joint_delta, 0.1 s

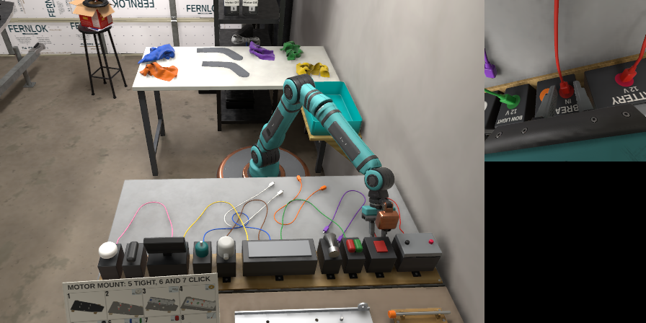R joints -33 19 86 -19 45 35, 842 442 58, 55 8 -83, -13 99 0, 32. Camera 1807 1 1209, -76 -6 -65, -9 100 1

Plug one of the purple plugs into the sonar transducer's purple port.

R498489494501519501500
